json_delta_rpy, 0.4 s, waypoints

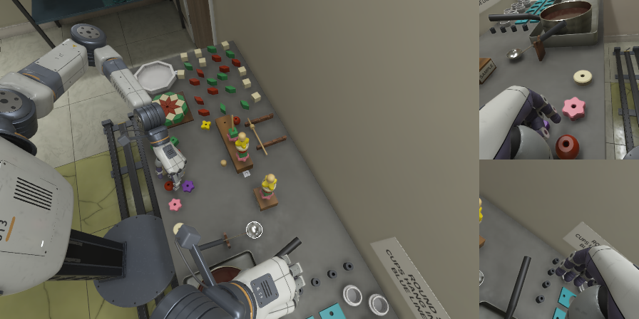R 574 -199 278, 0 0 -100, 98 20 0, 70, tips 15 5 124, 21 89 126, 4 90 126, -12 90 121, -28 92 108. L 344 129 46, -31 -28 -91, -67 75 -1, 35, tips 15 -12 124, 15 -81 125, 7 -43 74, -10 -40 66, -21 -39 60. Camera 536 -194 773, 7 44 -89, 98 -18 -1

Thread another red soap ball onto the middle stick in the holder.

{"right": {"position": {"x": -0.1, "y": 0.1, "z": 0.0}, "thumb": {"thumb_x": 0.0, "thumb_y": 0.1, "thumb_z": 0.7}, "index": {"index_x": 0.0, "index_y": 0.2, "index_z": 0.0}, "middle": {"middle_x": 0.0, "middle_y": 0.2, "middle_z": 0.0}, "ring": {"ring_x": 0.0, "ring_y": 0.2, "ring_z": 0.0}, "little": {"little_x": 0.1, "little_y": 0.0, "little_z": 0.0}}, "left": {"position": {"x": 0.7, "y": 0.1, "z": -26.5}, "rotation": {"roll": 0.4, "pitch": 0.3, "yaw": 0.0}, "grip": 0.27, "thumb": {"thumb_x": -0.1, "thumb_y": -7.0, "thumb_z": 0.0}, "index": {"index_x": 0.0, "index_y": 9.5, "index_z": 0.0}, "middle": {"middle_x": 0.0, "middle_y": -0.1, "middle_z": -0.7}, "ring": {"ring_x": 0.0, "ring_y": 0.0, "ring_z": -0.3}, "little": {"little_x": 0.2, "little_y": 0.0, "little_z": 0.1}}}
